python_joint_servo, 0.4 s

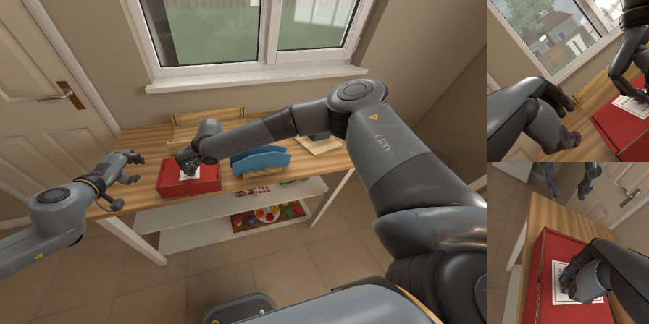R joints 94 40 -100 98 80 -29 27, 579 86 89, -1 1 -100, 51 86 0, 0, tips 16 42 122, 24 52 124, 6 51 124, -13 54 121. L joints 5 92 -32 127 -20 -25 104, 559 243 166, 55 -15 -82, -80 20 -57, 34, tips 17 -22 123, 26 -72 125, 6 -72 124, -15 -72 121. Torso joints 607. Base. Camera 129 -18 564, 69 -16 -71, -22 -97 0
right.servo_j([1.647, 0.697, -1.754, 1.719, 1.403, -0.502, 0.469])
right.gripper.move(0.000)
right.move_thumb(0.016, 0.042, 0.122)
right.move_index(0.024, 0.052, 0.124)
right.move_middle(0.006, 0.051, 0.124)
right.move_ring(-0.013, 0.054, 0.121)
left.servo_j([0.087, 1.602, -0.552, 2.223, -0.347, -0.444, 1.815])
left.gripper.move(0.034)
left.move_thumb(0.017, -0.022, 0.123)
left.move_index(0.026, -0.072, 0.125)
left.move_middle(0.006, -0.072, 0.124)
left.move_ring(-0.015, -0.072, 0.121)
torso.move(0.607)
base.move(0.000, 0.000, 0.000)

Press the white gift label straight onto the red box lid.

right.servo_j([1.703, 0.843, -1.738, 1.812, 1.481, -0.543, 0.440])
right.gripper.move(0.034)
right.move_thumb(0.017, 0.021, 0.123)
right.move_index(0.025, 0.072, 0.125)
right.move_middle(0.006, 0.072, 0.125)
right.move_ring(-0.015, 0.072, 0.121)
left.servo_j([0.088, 1.594, -0.557, 2.220, -0.352, -0.445, 1.812])
left.move_thumb(0.017, -0.021, 0.123)
torso.move(0.610)
